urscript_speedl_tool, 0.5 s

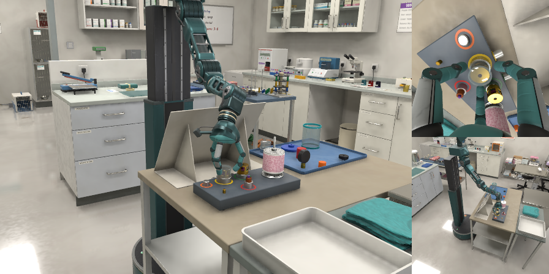R 67 418 1159, 0 100 0, 43 0 90, 59, tips 0 -37 152, 33 19 153, -33 19 153. Base. Camera 508, 0 26 97, 100 -1 0

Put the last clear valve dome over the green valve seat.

speedl(in_tool([-0.007, 0.001, -0.154, 0.00, 0.00, 0.06]), a=5)
rq_move(148)
set_thumb([0.000, -0.004, 0.000])
set_index([0.001, 0.001, -0.002])
set_middle([-0.002, 0.002, -0.002])
set_base([0.000, 0.000, 0.000])
